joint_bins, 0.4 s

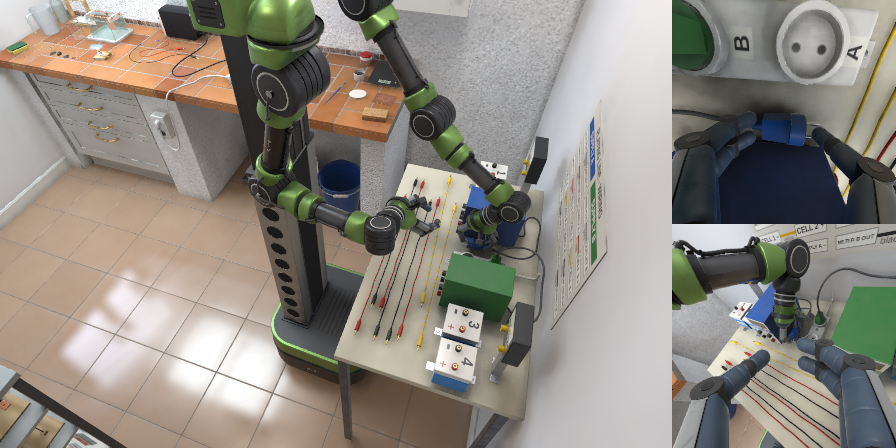R joints 13 -25 123 78 -102 43, 381 -79 272, 55 62 -55, 57 -77 -30, 29, tips 0 -24 146, 12 22 146, -12 22 146. L joints -18 34 32 7 -106 21, 522 79 33, 0 12 -99, -100 -2 0, 61, tips 0 40 145, 12 -38 147, -12 -39 147. Torso joints 836. Base. Camera 480 -906 1180, -28 59 -76, 92 38 -4

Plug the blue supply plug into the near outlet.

128 128 128 128 128 128 60 128 128 128 128 128 128 128 128 128 128 128 127 128 128 128 109 128 124 128 128 132 128 128 131 128 128 128 128 128
